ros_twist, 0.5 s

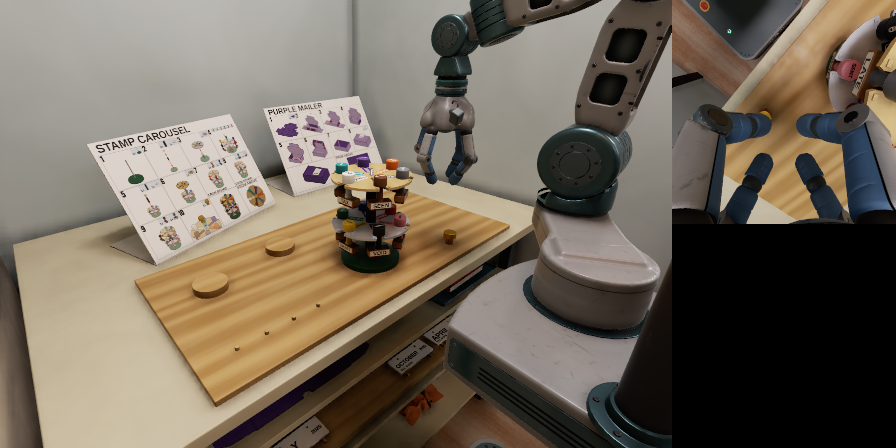R 399 -94 198, 0 0 -100, 100 2 0, 41, tips 0 -30 158, 30 0 157, 0 30 158, -29 0 157. Base. Camera -85 543 452, 73 -53 -43, -60 -80 -2

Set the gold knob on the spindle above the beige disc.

twist: {linear: {x: -0.002, y: -0.095, z: -0.203}, angular: {x: -0.01, y: 0.01, z: 1.04}}
gripper: {position: 0.041}
thumb: {thumb_x: 0.000, thumb_y: 0.000, thumb_z: 0.000}
index: {index_x: 0.000, index_y: 0.000, index_z: 0.000}
middle: {middle_x: 0.000, middle_y: 0.000, middle_z: 0.000}
ring: {ring_x: 0.000, ring_y: 0.000, ring_z: 0.000}
cmd_vel: {linear: {x: 0.000, y: 0.000}, angular: {z: 0.000}}
